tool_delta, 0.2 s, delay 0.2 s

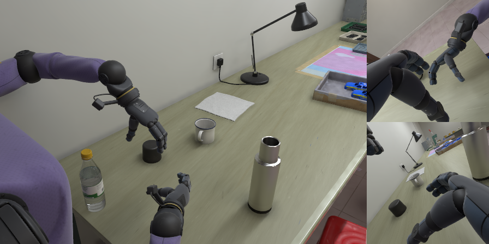R -45 622 688, -51 37 78, 84 0 55, 83, tips 17 -11 104, 26 92 107, 7 92 107. L -102 497 722, 0 100 0, -91 0 42, 83, tips 17 11 104, 26 -92 107, 7 -92 107. Camera 766, 0 51 86, 100 0 0

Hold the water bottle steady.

R525416566526499491500t500500500i500501500m500501500 L536514497500500556500t500500501i500500500m500499500
